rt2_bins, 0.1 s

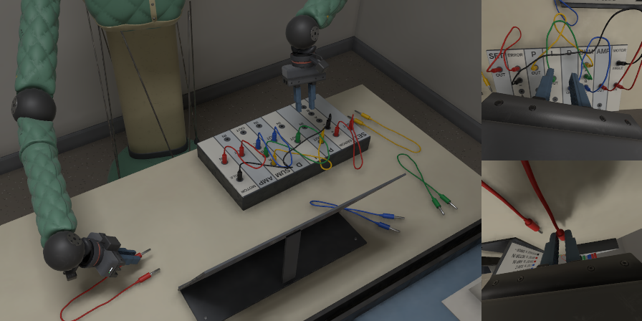R 960 -101 844, -30 64 -71, -91 -42 0, 12. L 683 426 1032, 31 3 -95, 9 -100 0, 29. Camera 1775 8 1938, -70 15 -70, 21 98 0

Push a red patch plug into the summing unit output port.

0 115 131 141 123 120 138 254 128 128 128 128 128 128 188
